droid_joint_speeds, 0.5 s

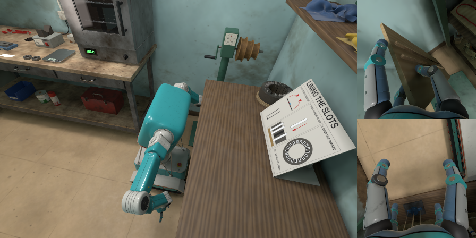R joints -26 92 -26 127 52 -45 18, 103 -470 358, -25 1 -97, 86 45 -22, 126, tips 0 -73 123, 72 0 123, 0 72 123, -72 0 123. L joints 42 37 6 94 23 -73 103, 676 435 549, 72 9 -69, 10 -99 -2, 3, tips 0 5 122, 75 0 122, 0 -12 122, -86 0 117. Torso joints 93. Base. Camera 272 -837 1605, -11 70 -71, 98 19 3

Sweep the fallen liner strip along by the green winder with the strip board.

[0.00, 0.00, 0.00, 0.00, 0.00, 0.00, 0.00, 0.00, 0.000, 0.000, 0.000, 0.000, 0.000, 0.000, 0.000, 0.000, 0.000, 0.000, 0.000, 0.000, 0.01, 0.00, 0.00, -0.02, -0.02, 0.02, 0.00, 1.00, 0.000, 0.000, 0.000, 0.000, 0.000, 0.000, 0.000, 0.000, 0.000, 0.000, 0.000, 0.000, 0.000, 0.000, 0.000, 0.000]
